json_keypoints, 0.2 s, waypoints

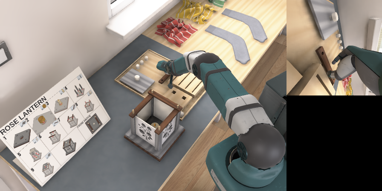R -172 -709 26, -54 -19 -82, 35 -94 -1, 16, tips 15 25 124, 15 68 126, 6 44 74. Base. Camera 526 185 1197, -33 -54 -77, -85 53 -1
{"arm": {"points": [-107.3, -685.2, 125.1, -177.9, -691.6, 26.6, -165.3, -725.4, 26.4], "thumb": [15.1, 25.0, 124.3], "index": [15.4, 68.3, 125.5], "middle": [6.4, 43.7, 74.0]}, "base": [0.0, 0.0, 0.000]}

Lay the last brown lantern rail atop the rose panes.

{"arm": {"points": [-104.9, -692.7, 122.9, -175.4, -699.3, 24.4, -162.9, -732.8, 24.2], "thumb": [15.0, 25.6, 124.0], "index": [15.3, 68.8, 125.6], "middle": [6.2, 43.4, 74.1]}}
